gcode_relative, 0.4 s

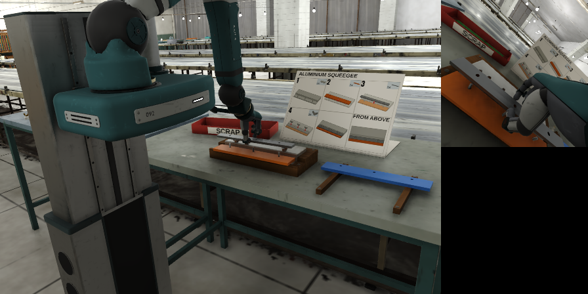R 24 513 85, -4 13 -99, 0 99 13, 13, tips 18 27 108, 18 65 108, 6 45 63. Base. Camera 640 -432 460, -59 74 -33, 79 61 -6

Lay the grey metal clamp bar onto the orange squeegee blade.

G91 G1 X0.0 Y-2.6 Z-10.8 A0.0 B0.0 C0.0 S0.0
